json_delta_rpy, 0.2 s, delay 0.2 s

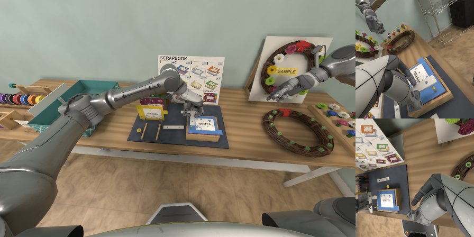R 535 -444 236, -38 85 -35, 57 -8 -82, 5, tips 16 36 135, 17 66 135, 7 47 80, -11 44 71. L 542 -101 123, -6 1 -100, 12 99 0, 6, tips 17 -35 122, 18 -66 125, 7 -49 67, -12 -46 60. Base. Head -3 48. Camera 134 -6 568, 67 -3 -75, -5 -100 0

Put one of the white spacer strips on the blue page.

{"left": {"position": {"x": 0.0, "y": 0.2, "z": -0.5}, "rotation": {"roll": -0.2, "pitch": 0.1, "yaw": -0.4}, "grip": 0.00}}
